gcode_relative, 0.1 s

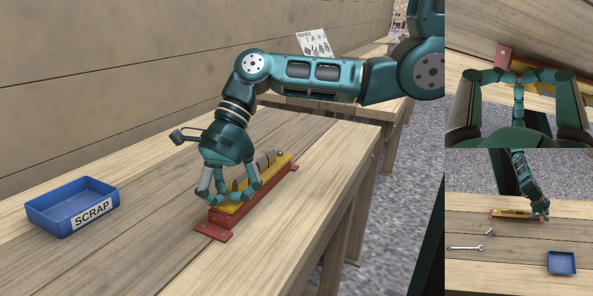R 372 31 48, 0 -1 -100, -57 -82 0, 13, tips 0 -15 135, 13 7 135, -13 8 135. Base. Camera 301 563 389, 13 -91 -40, -99 -15 1

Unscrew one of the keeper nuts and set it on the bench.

G91 G1 X0.0 Y0.0 Z0.0 A-0.1 B0.2 C11.3 S0.0
